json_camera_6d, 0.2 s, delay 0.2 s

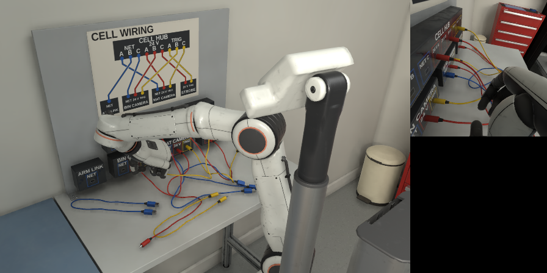R -189 117 1218, -21 65 73, 91 -15 39, 12, tips 24 43 154, 25 90 157, 9 62 102, -14 59 89, -31 56 81. Base. Camera 772, 1 -88 -47
{"arm": {"position": [-0.189, 0.117, 1.218], "rotation": [-0.364, -0.743, 0.561, 0.908, -0.150, 0.390], "gripper": 0.012, "thumb": [0.024, 0.043, 0.154], "index": [0.025, 0.090, 0.157], "middle": [0.009, 0.062, 0.102], "ring": [-0.014, 0.059, 0.089], "little": [-0.031, 0.056, 0.081]}, "base": [0.000, 0.000, 0.000]}

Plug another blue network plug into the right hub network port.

{"arm": {"position": [-0.128, 0.155, 1.149], "rotation": [0.070, -0.735, 0.675, 0.995, 0.095, 0.001], "gripper": 0.011, "thumb": [0.024, 0.043, 0.154], "index": [0.025, 0.090, 0.156], "middle": [0.008, 0.062, 0.105], "ring": [-0.014, 0.058, 0.093], "little": [-0.030, 0.056, 0.084]}, "base": [0.000, 0.000, 0.000]}
